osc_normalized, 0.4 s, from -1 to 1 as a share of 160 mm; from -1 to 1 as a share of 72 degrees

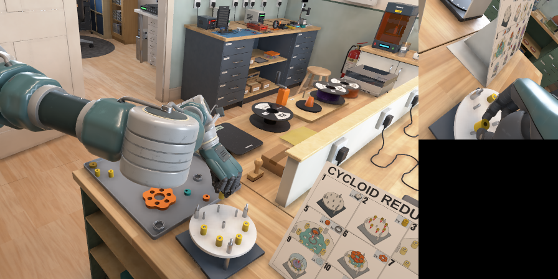R 465 -402 137, 0 0 -100, 22 -97 -1, 3, tips 15 34 124, 16 59 125, 7 44 64, -10 41 57, -21 40 52. Base. Camera -46 -775 659, 65 56 -51, 70 -70 12

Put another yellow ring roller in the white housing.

[0.091, -0.230, -0.073, -0.002, 0.002, -0.138, 1.00, 0.000, 0.000, 0.000, 0.000, 0.000, 0.000, 0.000, 0.007, -0.004, -0.001, 0.006, -0.006, -0.003, 0.007, -0.005, 0.000, 0.000, 0.000]
